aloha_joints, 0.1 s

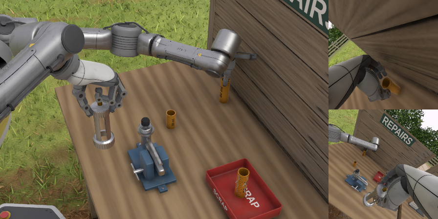R joints 125 80 -86 119 -73 67 -140, 454 -129 387, 0 0 -100, 88 47 0, 33, tips 14 26 134, 26 75 135, 7 75 135, -11 46 60. L joints 68 37 -51 61 36 -112 111, 784 382 105, 0 0 -100, -5 -100 0, 39, tips 14 -23 134, 26 -77 136, 7 -78 135, -11 -43 71. Torso joints 594. Base. Camera 639 -883 1036, -4 76 -65, 100 6 0
[1.182, 0.654, -0.890, 1.070, 0.631, -1.951, 1.930, 0.37, 0.014, -0.023, 0.134, 0.026, -0.077, 0.136, 0.007, -0.078, 0.135, -0.011, -0.043, 0.071, 2.174, 1.400, -1.496, 2.079, -1.278, 1.165, -2.437, 0.32, 0.014, 0.026, 0.134, 0.026, 0.075, 0.135, 0.007, 0.075, 0.135, -0.011, 0.046, 0.060, 0.594, 0.000, 0.000, 0.000]

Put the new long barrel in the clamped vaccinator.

[1.157, 0.644, -0.892, 1.066, 0.619, -1.928, 1.942, 0.29, 0.015, -0.027, 0.134, 0.026, -0.071, 0.136, 0.007, -0.074, 0.135, -0.011, -0.044, 0.071, 2.174, 1.400, -1.495, 2.079, -1.278, 1.165, -2.437, 0.17, 0.015, 0.057, 0.124, 0.023, 0.058, 0.130, 0.007, 0.060, 0.129, -0.011, 0.046, 0.060, 0.594, 0.000, 0.000, 0.000]
